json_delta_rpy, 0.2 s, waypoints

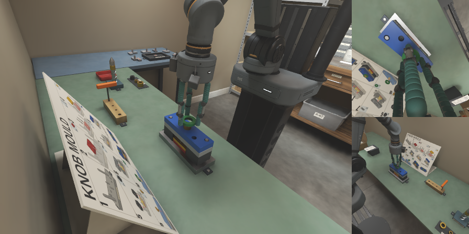R 505 59 951, 0 0 -100, -100 0 0, 47. Base. Camera 833 408 1266, -52 -66 -55, -81 58 7

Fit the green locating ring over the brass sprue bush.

{"arm": {"position": {"x": 0.0, "y": 0.0, "z": -2.0}, "grip": 0.30}}
